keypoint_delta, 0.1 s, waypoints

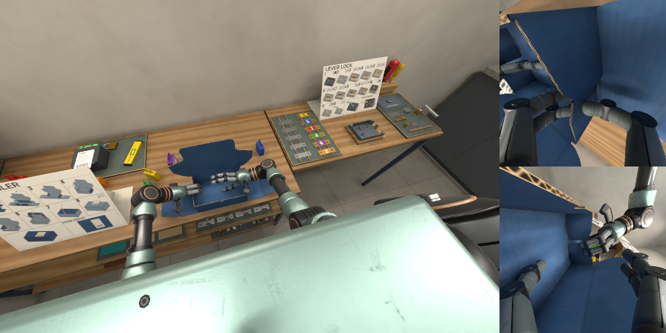R -136 696 321, -95 22 -22, -22 -97 -5, 112, tips 0 -64 146, 12 66 147, -12 66 147. L -252 733 311, 47 76 44, -84 54 -3, 8, tips 0 8 120, 12 -17 131, -12 -17 130. Base. Camera 771, 0 86 52, 100 0 0

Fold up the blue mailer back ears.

R502513500494501494503474495t500487496i500500500 L498488501486509498516489499t500514507i500493499m500493500 B500501500
